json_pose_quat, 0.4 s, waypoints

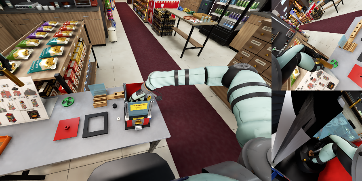R 430 -97 167, 0 0 -100, 8 100 0, 27, tips 13 19 105, 18 59 105, 3 59 106. L 501 399 432, 0 0 -100, -97 26 0, 12, tips 13 -25 105, 18 -52 105, 3 -49 105. Base. Head -12 45. Camera 107 -16 670, 64 -15 -75, -21 -98 2
{"right": {"position": [0.430, -0.097, 0.167], "rotation": [0.002, -0.039, -0.999, 0.002], "gripper": 0.027, "thumb": [0.013, 0.019, 0.105], "index": [0.018, 0.059, 0.105], "middle": [0.003, 0.059, 0.106]}, "left": {"position": [0.501, 0.399, 0.432], "rotation": [0.000, -0.608, 0.794, 0.002], "gripper": 0.012, "thumb": [0.013, -0.025, 0.105], "index": [0.018, -0.052, 0.105], "middle": [0.003, -0.049, 0.105]}, "base": [0.000, 0.000, 0.000], "head": [-0.208, 0.787]}

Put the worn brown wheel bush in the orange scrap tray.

{"right": {"position": [0.430, -0.097, 0.153], "rotation": [-0.002, -0.035, -0.999, -0.003], "thumb": [0.013, 0.020, 0.105], "index": [0.018, 0.061, 0.105]}, "left": {"position": [0.500, 0.399, 0.433], "rotation": [-0.001, -0.610, 0.792, 0.001], "gripper": 0.000, "thumb": [0.015, -0.040, 0.100], "index": [0.017, -0.039, 0.101], "middle": [0.004, -0.045, 0.103]}, "base": [0.000, -0.001, 0.000], "head": [-0.206, 0.787]}
